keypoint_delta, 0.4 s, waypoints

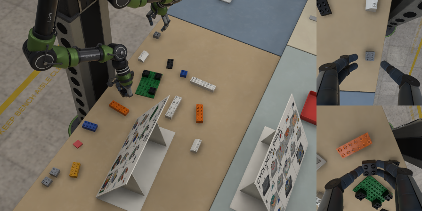R -132 1465 1120, -7 99 10, -57 -12 81, 25, tips 0 -20 144, 12 22 146, -12 22 146. L 24 1447 1550, -5 100 -5, -89 -2 46, 52, tips 0 35 145, 12 -34 147, -12 -34 147. Base. Camera 1536, 2 82 58, 100 -2 0

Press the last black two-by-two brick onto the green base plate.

R564501571513496508508506455t500529485i500474490m500474489 L492496503512503508514499512t500500500i500500500m500500500 B500500500
